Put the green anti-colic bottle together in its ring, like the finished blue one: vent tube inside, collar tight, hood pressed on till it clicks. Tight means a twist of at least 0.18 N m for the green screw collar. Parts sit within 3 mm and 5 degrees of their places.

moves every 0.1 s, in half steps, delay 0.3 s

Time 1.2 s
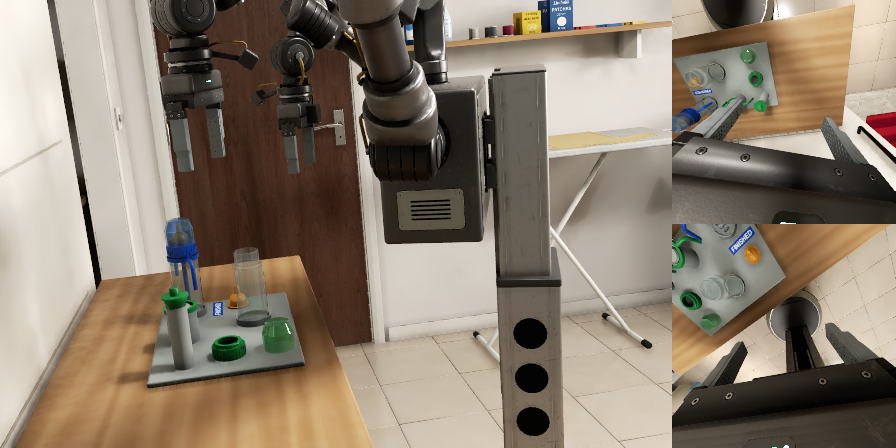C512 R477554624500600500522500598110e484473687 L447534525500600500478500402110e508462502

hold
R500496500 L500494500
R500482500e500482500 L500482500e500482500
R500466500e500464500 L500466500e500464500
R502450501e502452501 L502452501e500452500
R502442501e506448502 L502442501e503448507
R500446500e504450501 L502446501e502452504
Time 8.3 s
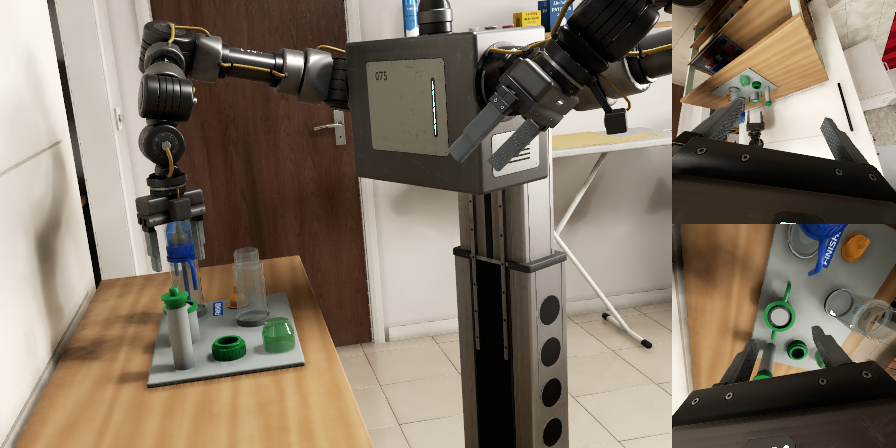C512 R419587575500600500578500562075e415491630 L538534477431569522447471420110e645499486

R500502500 L492512509494512513500
hold
hold
hold
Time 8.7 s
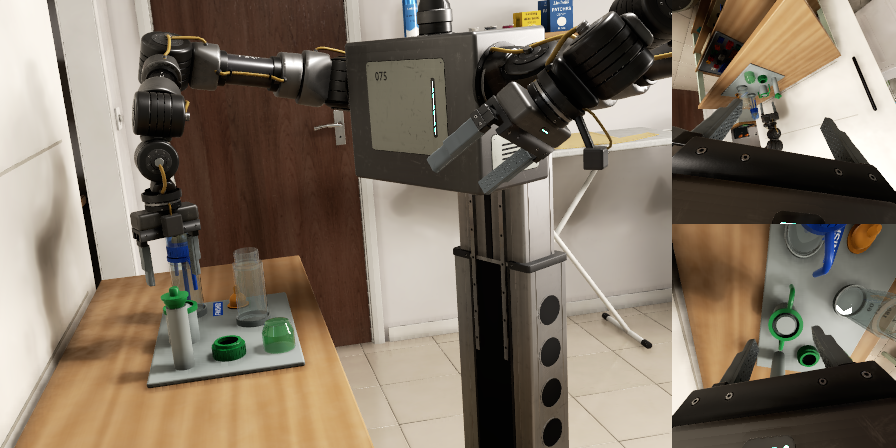C512 R417592575500600500584500554075e414496630 L534539480426560529439458432110e646501486

R500510500
R503522499500498500500
R504536501
R504544501
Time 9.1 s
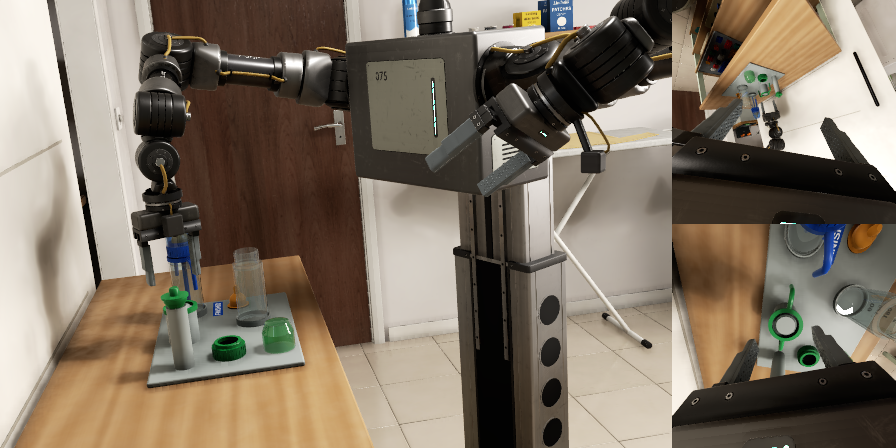C512 R417592575500600500584500554075e414496630 L534539480425559530439457433110e646501486

R502548501
R502548501500500500496
R500540500
R499530502
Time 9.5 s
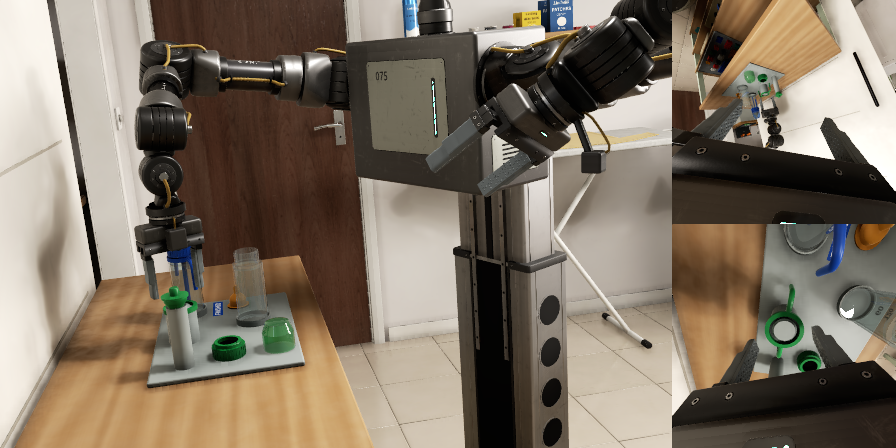C512 R418599575500600500584500555075e413501629 L534539480425560529439457433110e646501486

R500516500500500500496
hold
R500500500500500500496
hold
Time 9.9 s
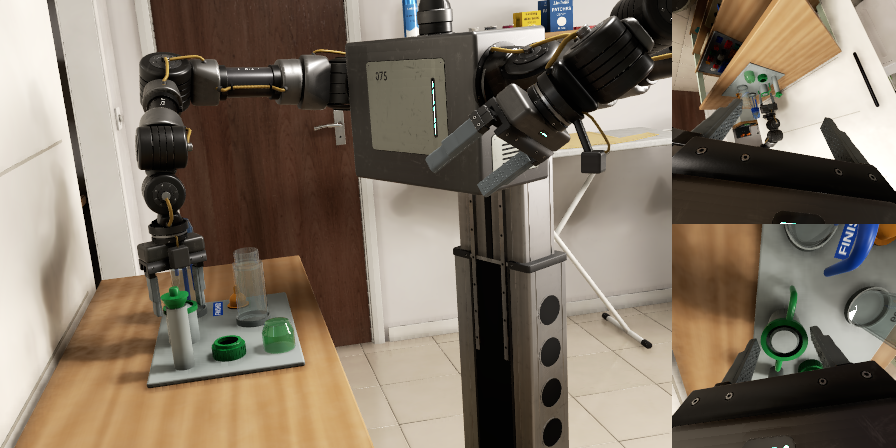C512 R418607575500600500584500555067e413506628 L534539480425560529439457433110e646501486

R500500500500500500496
hold
R500500500498500499496
hold
